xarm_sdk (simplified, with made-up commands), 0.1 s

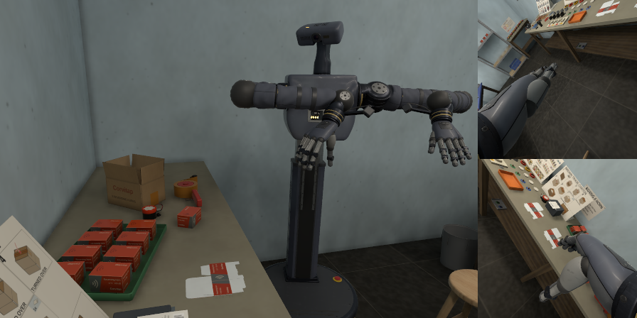R 514 -91 1070, 6 -7 -100, 69 -72 9, 96, tips 15 -12 123, 21 106 124, 4 106 125, -12 107 122, -28 104 102. L 441 302 1062, 5 -2 -100, -98 21 -5, 29, tips 56 -104 74, 27 -144 97, 5 -153 102, -17 -145 97, -40 -124 84. Base. Camera 1444 -316 1320, -97 -2 -25, -2 100 1
right.set_servo_cartesian([513.9, -91.2, 1069.5, 174.9, 0.2, 43.7])
right.set_gripper_position(850)
right.move_thumb(15.4, -12.5, 122.8)
right.move_index(20.9, 106.0, 123.9)
right.move_middle(3.8, 106.4, 125.1)
right.move_ring(-12.4, 106.8, 121.7)
right.move_little(-28.4, 104.4, 102.1)
left.set_servo_cartesian([441.3, 302.1, 1061.7, -177.0, -0.3, -102.0])
left.set_gripper_position(261)
left.move_thumb(55.6, -104.0, 74.3)
left.move_index(26.7, -143.8, 96.9)
left.move_middle(4.6, -153.2, 101.9)
left.move_ring(-17.4, -145.0, 97.2)
left.move_little(-40.1, -124.3, 83.8)
base.move(0.0, 0.0, 0.0)

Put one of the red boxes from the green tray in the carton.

right.set_servo_cartesian([513.6, -91.8, 1069.5, 174.8, 0.2, 43.3])
right.move_index(20.9, 105.9, 123.9)
right.move_middle(3.7, 106.2, 125.1)
right.move_ring(-12.3, 107.2, 121.8)
right.move_little(-28.4, 105.4, 101.7)
left.set_servo_cartesian([441.0, 301.4, 1062.0, -177.0, -0.2, -102.0])
left.set_gripper_position(264)
left.move_thumb(55.3, -104.1, 74.5)
left.move_middle(4.6, -153.5, 101.4)
left.move_ring(-17.4, -145.1, 97.2)
left.move_little(-40.0, -123.9, 84.4)
base.move(60.7, -3.2, -6.7)
